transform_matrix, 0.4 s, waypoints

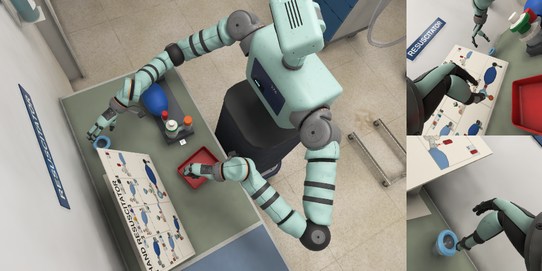R 679 -154 137, 43 7 -90, 85 29 43, 77, tips 12 -5 104, 20 84 105, 6 84 105. L 464 127 137, 40 -11 -91, -74 55 -39, 13, tips 13 -22 105, 13 -57 105, 6 -37 62. Base. Camera 626 348 1156, -25 -30 -92, -88 47 8
right matrix: -0.295 0.854 0.429 0.679 0.953 0.294 0.071 -0.154 -0.065 0.430 -0.901 0.137; gripper: 0.077; thumb: 0.012 -0.005 0.104; index: 0.020 0.084 0.105; middle: 0.006 0.084 0.105
left matrix: -0.546 -0.738 0.397 0.464 -0.826 0.553 -0.109 0.127 -0.139 -0.388 -0.911 0.137; gripper: 0.013; thumb: 0.013 -0.022 0.105; index: 0.013 -0.057 0.105; middle: 0.006 -0.037 0.062
base: 0.000 0.000 0.000

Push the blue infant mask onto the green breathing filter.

right matrix: -0.247 0.857 0.452 0.698 0.968 0.244 0.066 -0.159 -0.053 0.454 -0.889 0.133; gripper: 0.076; middle: 0.006 0.083 0.105
left matrix: -0.546 -0.737 0.397 0.464 -0.826 0.553 -0.110 0.127 -0.139 -0.388 -0.911 0.137; middle: 0.006 -0.037 0.061
